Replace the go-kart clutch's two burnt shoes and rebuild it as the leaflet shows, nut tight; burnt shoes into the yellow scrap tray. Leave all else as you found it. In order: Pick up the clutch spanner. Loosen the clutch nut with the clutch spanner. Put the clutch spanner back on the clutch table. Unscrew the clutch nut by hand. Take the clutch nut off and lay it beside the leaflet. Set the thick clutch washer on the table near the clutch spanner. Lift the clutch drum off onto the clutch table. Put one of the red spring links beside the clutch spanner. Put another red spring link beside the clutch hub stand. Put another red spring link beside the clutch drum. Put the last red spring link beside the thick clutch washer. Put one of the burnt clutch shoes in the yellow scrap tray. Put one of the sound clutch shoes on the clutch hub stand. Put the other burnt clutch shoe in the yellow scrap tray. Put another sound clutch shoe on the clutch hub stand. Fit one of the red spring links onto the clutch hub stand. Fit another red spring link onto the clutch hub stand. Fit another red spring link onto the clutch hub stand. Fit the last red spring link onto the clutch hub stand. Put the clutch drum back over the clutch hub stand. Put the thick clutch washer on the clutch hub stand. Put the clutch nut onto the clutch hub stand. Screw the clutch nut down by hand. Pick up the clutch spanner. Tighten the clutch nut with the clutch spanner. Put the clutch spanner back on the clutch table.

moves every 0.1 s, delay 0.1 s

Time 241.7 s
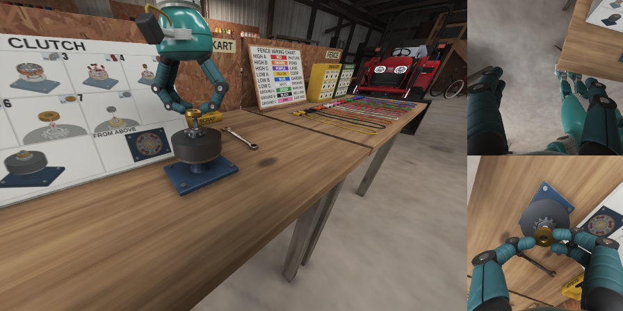C530 R481519325500600500403500523022t500477629i512518630m488515630e554459338 L379446223500600501570499571126t500575645i512426647m488426647e405422161 E454530

R499506500
R500506500
R500507500t500505498i500497500m500497499
R499499500t500506497
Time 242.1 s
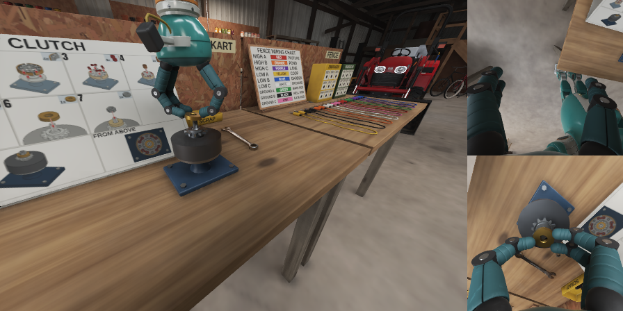C530 R481521325500600500403500523022t500477629i512518630m488515630e554460338 L379446223500600501570499571126t500575645i512426647m488426647e404422161 E454530

Ri500496499
hold
Rt500506497i500497499
hold
